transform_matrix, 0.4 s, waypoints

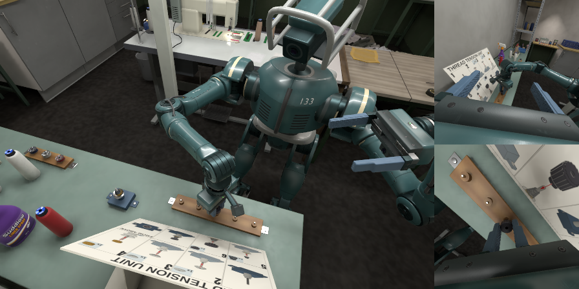R 503 -64 892, 1 0 -100, 96 -27 1, 25. L 398 159 1199, 45 -87 -21, -89 -44 -7, 110. Base. Camera 776 64 1509, -60 -30 -74, -46 89 2
right matrix: 0.274 0.962 0.006 0.503 0.962 -0.274 0.001 -0.064 0.002 0.005 -1.000 0.892; gripper: 0.025
left matrix: 0.025 -0.895 0.446 0.398 -0.217 -0.440 -0.871 0.159 0.976 -0.075 -0.205 1.199; gripper: 0.110
base: 0.000 0.000 0.000

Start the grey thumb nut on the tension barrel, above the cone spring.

right matrix: 0.066 0.998 0.005 0.507 0.998 -0.066 0.001 -0.077 0.002 0.005 -1.000 0.943; gripper: 0.022
left matrix: 0.025 -0.895 0.446 0.398 -0.217 -0.440 -0.871 0.159 0.976 -0.075 -0.205 1.200
